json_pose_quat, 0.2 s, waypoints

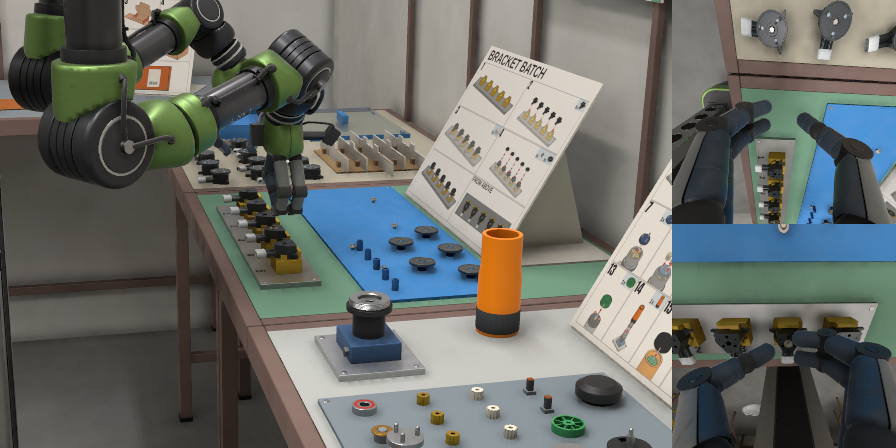R 330 29 868, -2 -2 -100, 9 -100 2, 17, tips 0 -18 129, 12 17 131, -12 17 131. L 331 399 890, 0 0 -100, 100 -4 0, 28, tips 0 23 145, 12 -22 147, -12 -22 147. Base. Camera 13 -1514 1311, 24 93 -28, 97 -25 2
{"right": {"position": [0.330, 0.029, 0.868], "rotation": [0.009, 0.999, 0.043, -0.011], "gripper": 0.017, "thumb": [0.000, -0.018, 0.129], "index": [0.012, 0.017, 0.131], "middle": [-0.012, 0.017, 0.131]}, "left": {"position": [0.331, 0.399, 0.890], "rotation": [0.003, 0.721, 0.693, 0.000], "gripper": 0.028, "thumb": [0.000, 0.023, 0.145], "index": [0.012, -0.022, 0.147], "middle": [-0.012, -0.022, 0.147]}, "base": [0.000, 0.000, 0.000]}

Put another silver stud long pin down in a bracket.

{"right": {"position": [0.390, 0.058, 0.880], "rotation": [0.008, 1.000, 0.004, -0.007], "gripper": 0.018, "index": [0.012, 0.017, 0.130], "middle": [-0.012, 0.017, 0.130]}, "left": {"position": [0.331, 0.400, 0.889], "rotation": [0.002, 0.724, 0.690, 0.001], "gripper": 0.027, "thumb": [0.000, 0.022, 0.145], "index": [0.012, -0.022, 0.146], "middle": [-0.012, -0.021, 0.146]}}
